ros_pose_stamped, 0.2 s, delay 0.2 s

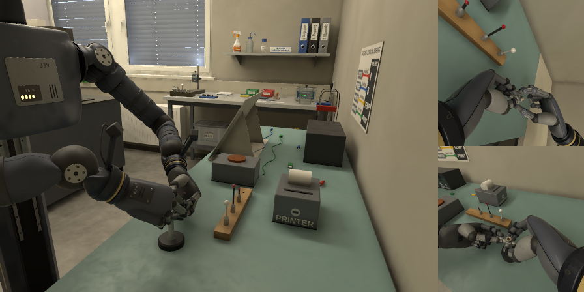R 531 -15 933, -15 60 -78, 97 25 0, 19, tips 15 30 124, 24 64 126, 6 64 125, -10 43 56, -22 42 50. L 525 22 930, 20 -98 -1, -76 -16 63, 3, tips 16 -37 123, 24 -54 125, 6 -57 125, -9 -40 59, -21 -40 54. Camera 853 -439 1244, -41 86 -29, 90 44 2
right_pose: {position: {x: 0.5313, y: -0.0147, z: 0.9326}, orientation: {x: -0.578, y: -0.746, z: -0.203, w: 0.260}}
right_gripper: {position: 0.0188}
right_thumb: {thumb_x: 0.0148, thumb_y: 0.0298, thumb_z: 0.1243}
right_index: {index_x: 0.0239, index_y: 0.0637, index_z: 0.1255}
right_middle: {middle_x: 0.0063, middle_y: 0.0636, middle_z: 0.1251}
right_ring: {ring_x: -0.0097, ring_y: 0.0431, ring_z: 0.0556}
right_little: {little_x: -0.0220, little_y: 0.0419, little_z: 0.0505}
left_pose: {position: {x: 0.5252, y: 0.0223, z: 0.9301}, orientation: {x: 0.670, y: -0.240, z: 0.363, w: 0.601}}
left_gripper: {position: 0.0032}
left_thumb: {thumb_x: 0.0155, thumb_y: -0.0371, thumb_z: 0.1232}
left_index: {index_x: 0.0242, index_y: -0.0542, index_z: 0.1248}
left_middle: {middle_x: 0.0056, middle_y: -0.0565, middle_z: 0.1249}
left_ring: {ring_x: -0.0093, ring_y: -0.0399, ring_z: 0.0593}
left_little: {little_x: -0.0211, little_y: -0.0399, little_z: 0.0538}

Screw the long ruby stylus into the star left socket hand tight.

right_pose: {position: {x: 0.5308, y: -0.0150, z: 0.9317}, orientation: {x: -0.578, y: -0.747, z: -0.202, w: 0.260}}
right_gripper: {position: 0.0043}
right_thumb: {thumb_x: 0.0159, thumb_y: 0.0438, thumb_z: 0.1203}
right_index: {index_x: 0.0222, index_y: 0.0573, index_z: 0.1232}
right_middle: {middle_x: 0.0063, middle_y: 0.0570, middle_z: 0.1220}
right_ring: {ring_x: -0.0098, ring_y: 0.0433, ring_z: 0.0555}
right_little: {little_x: -0.0214, little_y: 0.0411, little_z: 0.0509}
left_pose: {position: {x: 0.5247, y: 0.0222, z: 0.9301}, orientation: {x: 0.602, y: -0.378, z: 0.488, w: 0.506}}
left_gripper: {position: 0.0000}
left_thumb: {thumb_x: 0.0155, thumb_y: -0.0380, thumb_z: 0.1233}
left_index: {index_x: 0.0242, index_y: -0.0529, index_z: 0.1247}
left_middle: {middle_x: 0.0055, middle_y: -0.0555, middle_z: 0.1248}
left_ring: {ring_x: -0.0095, ring_y: -0.0401, ring_z: 0.0595}
left_little: {little_x: -0.0212, little_y: -0.0402, little_z: 0.0540}
